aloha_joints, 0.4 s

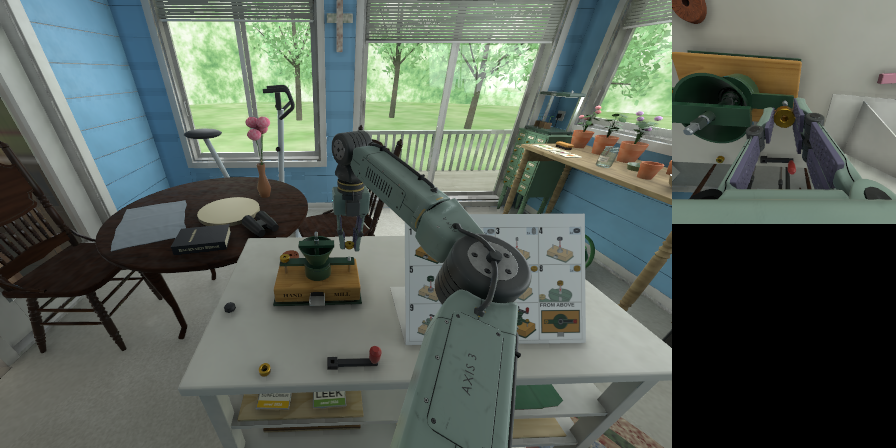R joints 31 104 -79 68 99 -106 -153, 830 44 162, 0 0 -100, 21 -98 0, 23. Torso joints 596. Base. Camera 246 11 551, 86 10 -50, 12 -99 0
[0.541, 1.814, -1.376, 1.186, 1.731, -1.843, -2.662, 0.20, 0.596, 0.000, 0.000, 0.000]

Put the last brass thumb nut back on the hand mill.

[0.550, 1.803, -1.374, 1.205, 1.722, -1.832, -2.679, 0.00, 0.596, 0.000, 0.000, 0.000]
